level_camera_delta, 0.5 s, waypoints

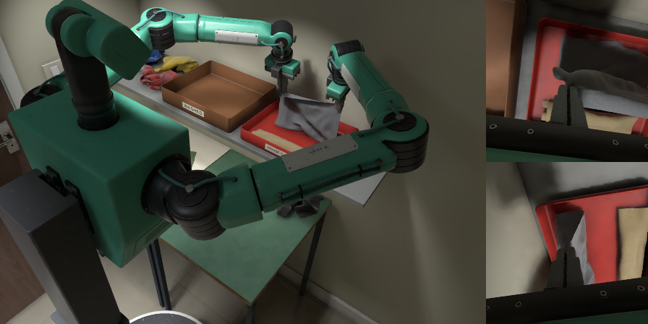R 325 616 992, 16 94 30, -58 34 -74, 2. L 160 640 1128, 14 97 18, 80 0 -60, 2. Base. Camera 1960, 2 66 75, 100 -3 0

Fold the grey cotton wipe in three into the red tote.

R520498525501500502499 L516507523503500498498 B500500500
